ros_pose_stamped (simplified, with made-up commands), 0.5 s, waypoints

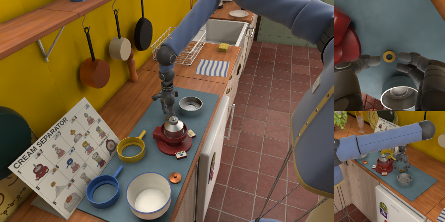R 723 -248 953, 0 0 -100, 54 -84 0, 37, tips 0 -32 159, 15 28 160, -15 28 160. Base. Camera 383 686 1819, 27 -72 -64, -95 -31 -5
pose: {position: {x: 0.7226, y: -0.2478, z: 0.9529}, orientation: {x: 0.959, y: 0.284, z: -0.001, w: 0.002}}
gripper: {position: 0.0375}
thumb: {thumb_x: 0.0000, thumb_y: -0.0315, thumb_z: 0.1586}
index: {index_x: 0.0152, index_y: 0.0284, index_z: 0.1597}
middle: {middle_x: -0.0152, middle_y: 0.0284, middle_z: 0.1597}
base: {forward: 0.0000, left: 0.0000, turn_left: 0.000}

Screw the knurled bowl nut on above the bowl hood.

pose: {position: {x: 0.7228, y: -0.2471, z: 0.9354}, orientation: {x: 0.959, y: 0.284, z: 0.000, w: 0.002}}
gripper: {position: 0.0202}
thumb: {thumb_x: 0.0000, thumb_y: -0.0240, thumb_z: 0.1587}
index: {index_x: 0.0152, index_y: 0.0181, index_z: 0.1597}
middle: {middle_x: -0.0152, middle_y: 0.0180, middle_z: 0.1597}
base: {forward: 0.0000, left: 0.0001, turn_left: 0.000}
